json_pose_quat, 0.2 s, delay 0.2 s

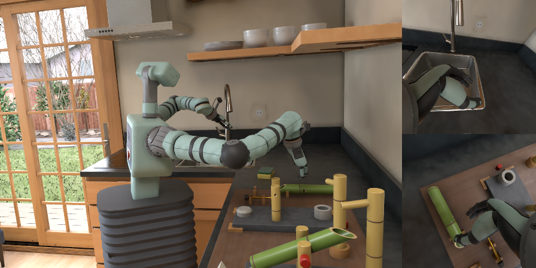R 535 -338 134, 25 65 -72, 1 -74 -67, 50, tips 13 8 105, 18 71 106, 3 70 105. L 472 230 224, 69 -34 -64, -22 -94 26, 38, tips 13 -14 105, 18 -65 105, 4 -64 105. Base. Camera -152 -1497 538, 26 95 -18, 96 -27 -6
{"right": {"position": [0.535, -0.338, 0.134], "rotation": [0.355, -0.926, 0.038, -0.120], "gripper": 0.050, "thumb": [0.013, 0.008, 0.105], "index": [0.018, 0.071, 0.106], "middle": [0.003, 0.070, 0.105]}, "left": {"position": [0.472, 0.230, 0.224], "rotation": [0.166, 0.903, -0.051, 0.392], "gripper": 0.038, "thumb": [0.013, -0.014, 0.105], "index": [0.018, -0.065, 0.105], "middle": [0.004, -0.064, 0.105]}, "base": [0.000, 0.000, 0.000]}

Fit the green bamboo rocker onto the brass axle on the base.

{"right": {"position": [0.597, -0.350, 0.103], "rotation": [0.267, -0.949, 0.155, -0.067]}, "left": {"position": [0.488, 0.205, 0.206], "rotation": [0.170, 0.900, -0.061, 0.397], "index": [0.018, -0.064, 0.106]}}
